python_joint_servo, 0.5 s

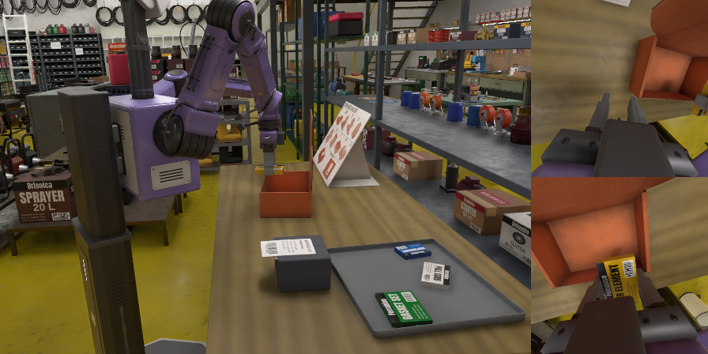R joints 164 11 26 127 -10 -53 93, 379 -133 138, 0 0 -100, -63 -77 0, 57. L joints 111 32 71 89 -34 -86 36, 531 71 152, -5 -29 -96, -61 -75 26, 33. Torso joints 680. Base. Camera -346 -1184 486, 54 80 -28, 82 -57 -3
right.servo_j([2.858, 0.196, 0.450, 2.219, -0.171, -0.920, 1.626])
right.gripper.move(0.057)
left.servo_j([1.943, 0.562, 1.236, 1.546, -0.585, -1.502, 0.631])
left.gripper.move(0.033)
torso.move(0.680)
base.move(0.000, 0.000, 0.000)

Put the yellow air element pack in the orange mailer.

right.servo_j([2.767, 0.195, 0.392, 2.169, -0.236, -0.866, 1.567])
right.gripper.move(0.056)
left.servo_j([1.942, 0.560, 1.236, 1.542, -0.584, -1.503, 0.630])
